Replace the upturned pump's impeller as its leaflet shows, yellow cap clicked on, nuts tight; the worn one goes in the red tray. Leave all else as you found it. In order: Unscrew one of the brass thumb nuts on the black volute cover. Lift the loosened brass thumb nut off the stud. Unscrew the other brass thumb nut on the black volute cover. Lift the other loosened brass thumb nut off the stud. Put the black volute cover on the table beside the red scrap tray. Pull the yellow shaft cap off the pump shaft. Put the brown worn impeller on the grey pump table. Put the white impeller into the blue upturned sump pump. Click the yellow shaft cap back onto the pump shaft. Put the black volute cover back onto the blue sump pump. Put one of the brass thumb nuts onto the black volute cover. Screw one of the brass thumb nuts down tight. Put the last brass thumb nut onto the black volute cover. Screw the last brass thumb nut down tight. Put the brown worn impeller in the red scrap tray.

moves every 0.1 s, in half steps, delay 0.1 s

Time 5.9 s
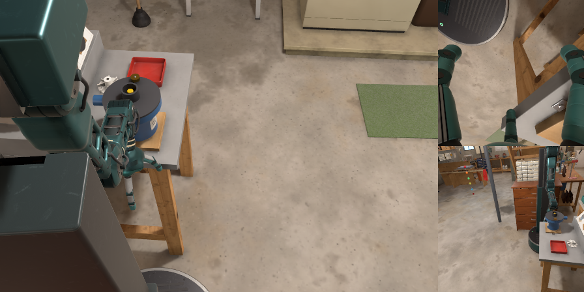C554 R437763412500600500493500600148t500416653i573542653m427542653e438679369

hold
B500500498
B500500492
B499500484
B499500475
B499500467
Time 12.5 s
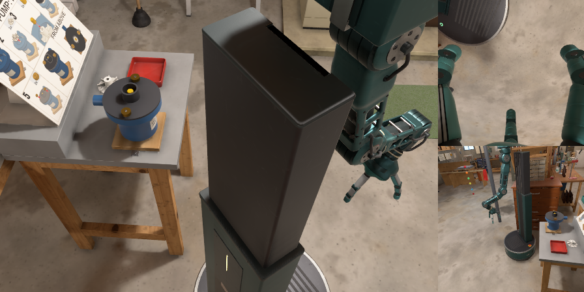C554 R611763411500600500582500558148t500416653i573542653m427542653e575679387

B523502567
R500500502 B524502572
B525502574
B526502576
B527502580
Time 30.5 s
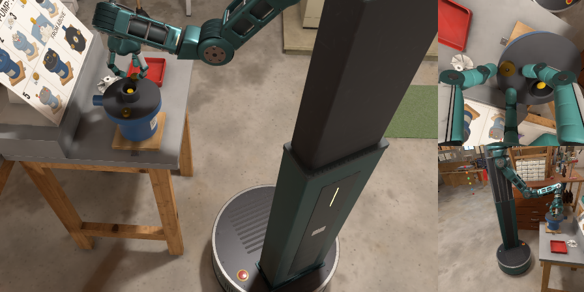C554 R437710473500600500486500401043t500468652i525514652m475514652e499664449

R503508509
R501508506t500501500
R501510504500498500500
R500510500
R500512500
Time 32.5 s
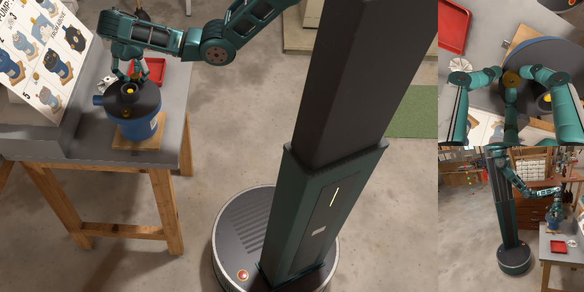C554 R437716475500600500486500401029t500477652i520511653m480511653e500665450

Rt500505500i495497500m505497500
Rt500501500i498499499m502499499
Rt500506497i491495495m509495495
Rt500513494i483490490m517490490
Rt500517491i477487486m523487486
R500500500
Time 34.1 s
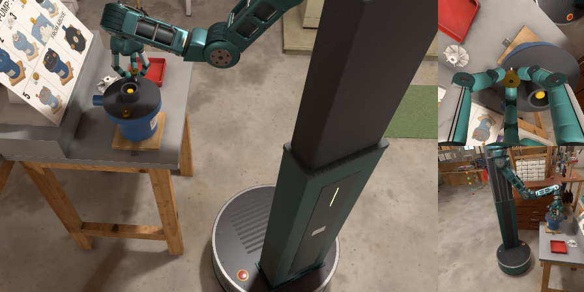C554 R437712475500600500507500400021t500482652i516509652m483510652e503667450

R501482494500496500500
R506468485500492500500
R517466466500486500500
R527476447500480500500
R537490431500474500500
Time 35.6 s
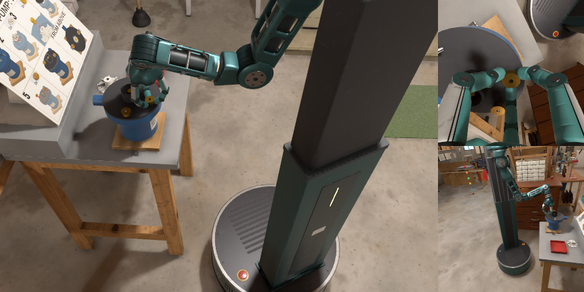C554 R450717452500600500541500409022t500481652i517510652m483510652e521676441

Rt500499500i501501500m499501500
Rt500498500i502501500m498501500
Rt500494500i505503500m495503500
Rt500491500i508504500m492504500
hold
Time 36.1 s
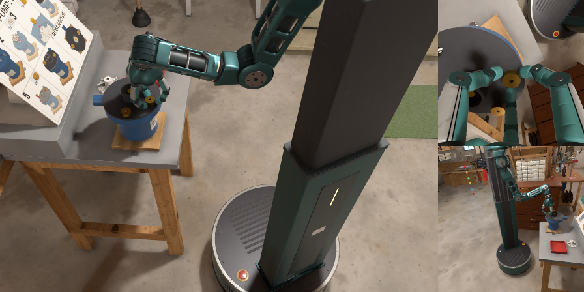C554 R450717452500600500541500409033t500475652i521512652m479512653e521676441

R500498500
R500496500i501501500m499501500
R500484500
R500470500
R494458497500490500500
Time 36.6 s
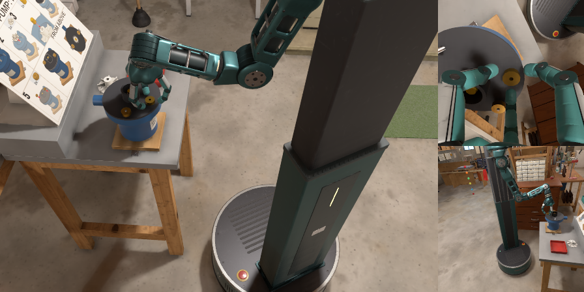C554 R450715452500600500541500409044t500470652i526515653m474515653e521676441

R489454492500480498500
R478464484500474498500
R465480476500472500500
R458498469500470500500
R455510467500468500500
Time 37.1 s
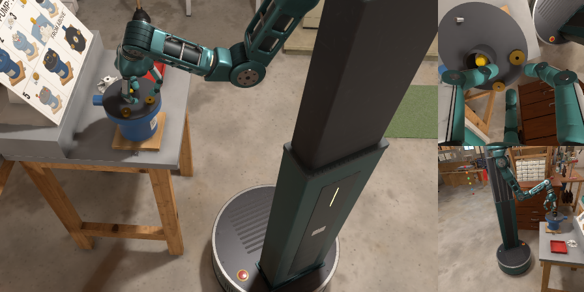C554 R445707448500600500558500419044t500470652i526515653m474515653e516674440

R459520467500468500500
R464522470500472502500
R477528480500480502500
R489532490498488502500
R498530498
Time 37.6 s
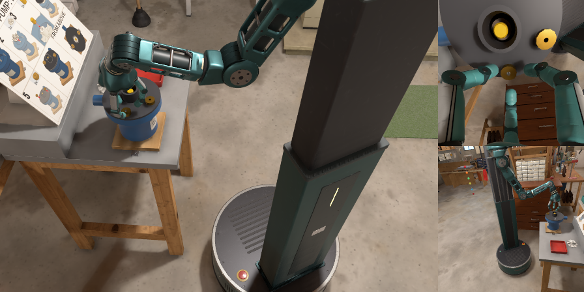C554 R436713440501600500576500435044t500470652i526515653m474515653e512672438

R500522500
R500512500
hold
hold
hold
R521500507
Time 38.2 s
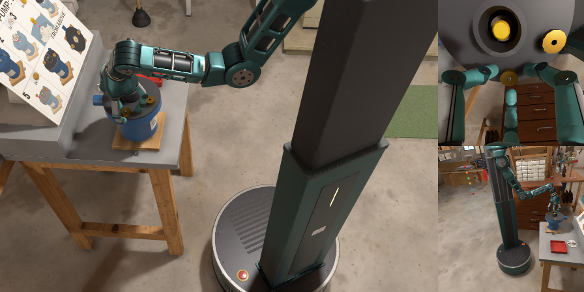C554 R435717440500600499577500436044t500470652i526515653m474515653e513673439

R537500510502500500500
R521502495
R490500476
R478498462
R485500453
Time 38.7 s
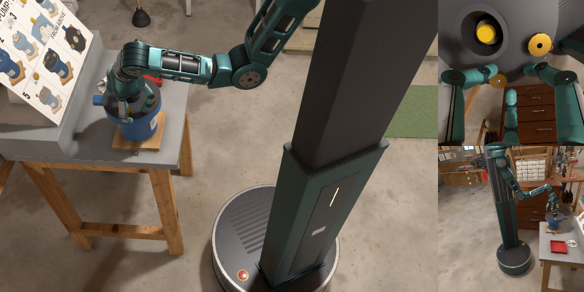C554 R439717440500600501577500436046t500467653i526515653m474515653e516674438

R514502450t500506499
R543500458t500507499
R559500497t500509498
R553498539t500507498
R514500555
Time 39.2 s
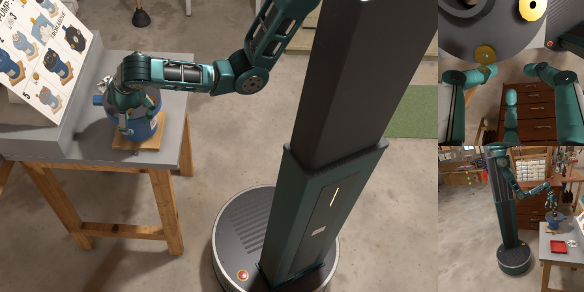C554 R443717431500600501577501436043t500471652i526515653m474515653e519675436

R470502548t500498501
R448502520t500497501
R451500492t500495501
R463498464t500495501
R485498451
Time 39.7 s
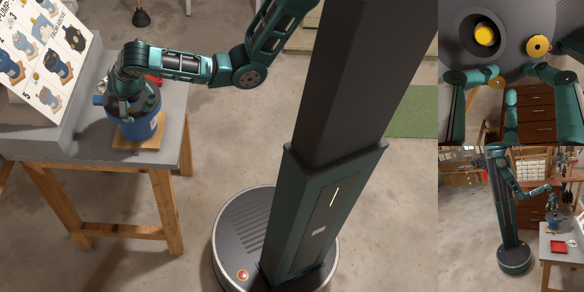C554 R439717440500600500576500435045t500469653i526515653m474515653e516674438

R517498454
R543500468t500504499
R554502502t500506499
R549502538t500508499
R525502563t500505499
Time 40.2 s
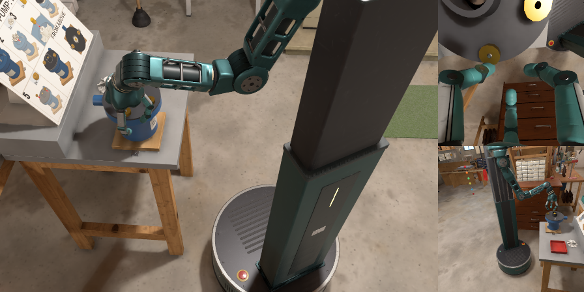C554 R441716430498600499578501437046t500467653i526515653m474515653e519675436

R487500557
R459502528t500495502
R450502494t500494502
R461500464t500494501
R484498447
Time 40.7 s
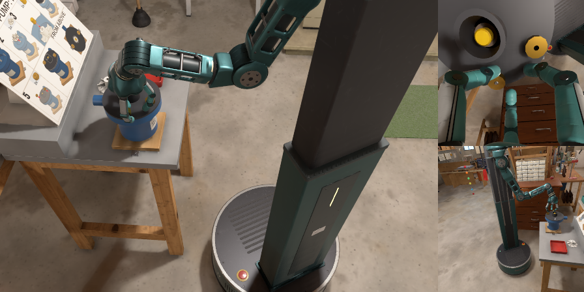C554 R439717441500600500576500436044t500471653i526515653m474515653e516674439

R518498452
R545498471
R554500506t500504499
R544502539t500506499
R519502560
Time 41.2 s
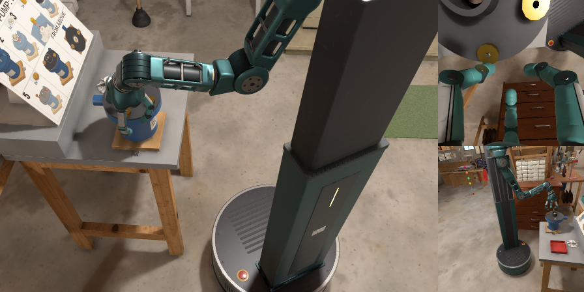C554 R442716430499600499578501437045t500468653i526515653m474515653e519675436

R483500554
R459502530t500494502
R448502498t500491503
R459500465t500491503
R480498448t500496501
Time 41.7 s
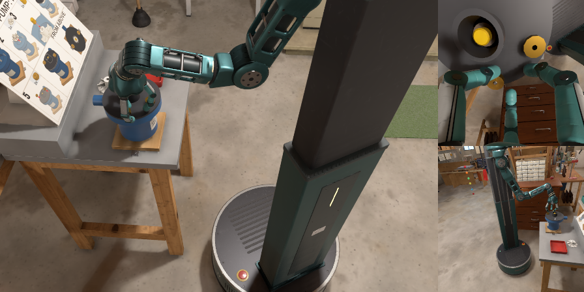C554 R440716441500600500576500435044t500470653i526515653m474515653e516674439

R515498454
R543498470t500502499
R552500504t500504499
R546502540t500507498
R524502569t500506498
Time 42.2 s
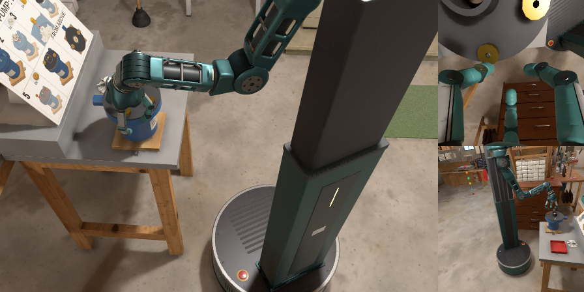C554 R441716430499600499578501437047t500465654i526515653m474515653e518675436

R485500567
R451500539t500495502
R436502506t500495502
R455500491t500498501
hold
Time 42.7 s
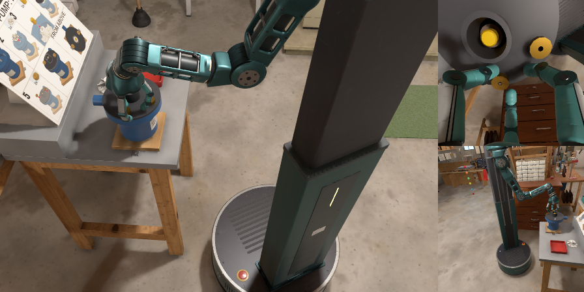C554 R437716441500600500577500436044t500471652i526515653m474515653e514674439

R502498498
R506498503
R505500505
R521502507
R533502507
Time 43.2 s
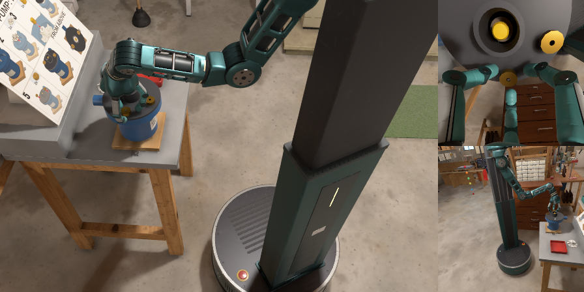C554 R436716441500600500577500436044t500470653i526515653m474515653e513673439

R517500495
R489498478
R479498464
R487500453
R513500454t500505499
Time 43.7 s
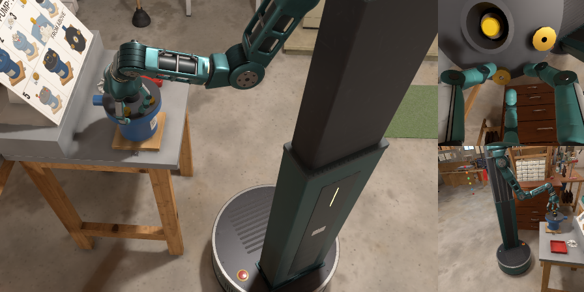C554 R438716438500600501577501436047t500465654i526515653m474515653e514673438

R540500464t500507498
R555500499t500509498
R553502537t500510497
R525500561
R483500554t500499500
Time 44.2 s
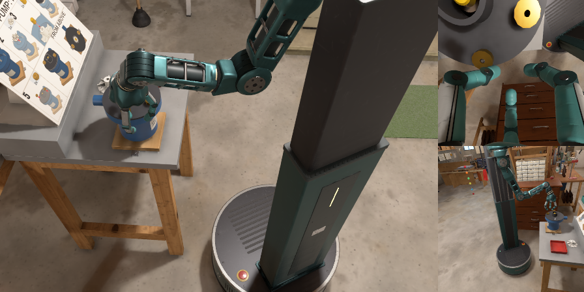C554 R444716433500600501577501437041t500475651i526515653m474515653e521676437

R457502526t500496501
R451502492t500494502
R463498464
R486498447t500498501
R520498452
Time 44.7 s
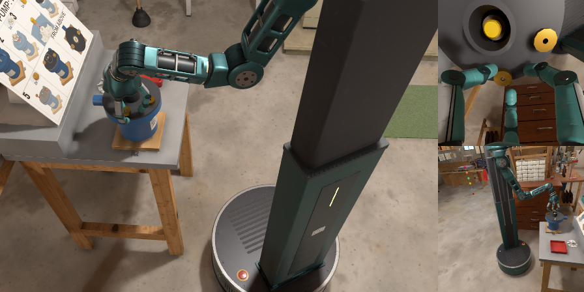C554 R437716438500600500577500436046t500467653i526515653m474515653e514673438

R545500471t500503500
R554502504t500506499
R549502538t500506499
R529504561t500507498
R491500559
